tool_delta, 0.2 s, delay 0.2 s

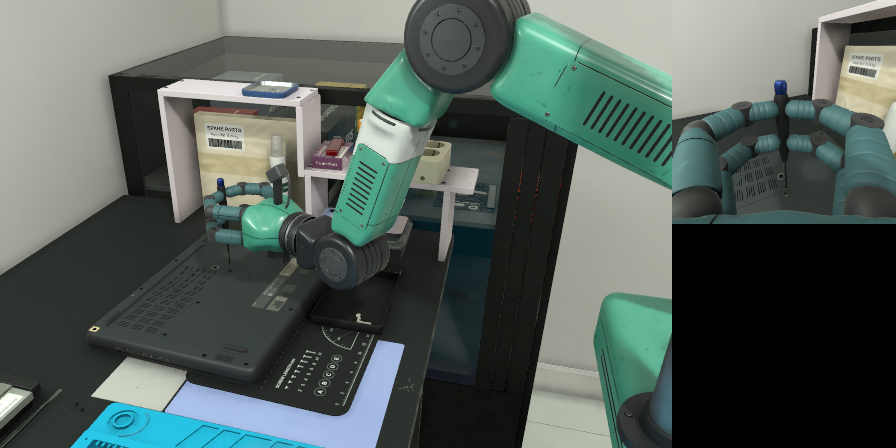R -173 359 806, -77 0 64, 64 0 77, 5, tips 18 -12 130, 18 9 130, -18 10 129, -18 -11 130. Camera 1280, 0 44 90, 100 0 0

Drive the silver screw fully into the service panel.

R500496499559501500495t500509494i499481485m499480485r499521486
